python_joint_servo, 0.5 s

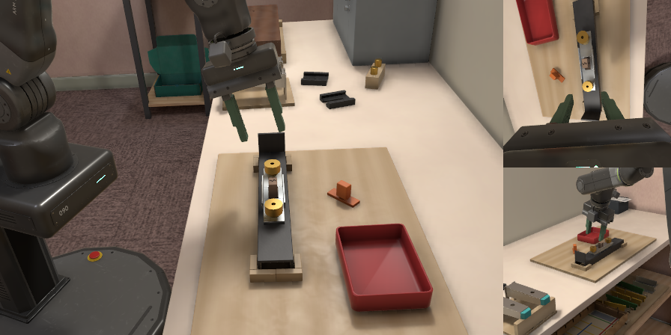R joints -3 30 78 -3 56 75, 629 -41 129, 28 -3 -96, -91 -34 -25, 51. Torso joints 344. Camera 889 -666 482, -35 77 -53, 92 38 -6
arm.servo_j([-0.059, 0.531, 1.357, -0.051, 0.973, 1.315])
arm.gripper.move(0.051)
torso.move(0.344)

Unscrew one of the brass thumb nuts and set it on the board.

arm.servo_j([-0.045, 0.659, 1.174, -0.019, 1.223, 2.059])
arm.gripper.move(0.042)
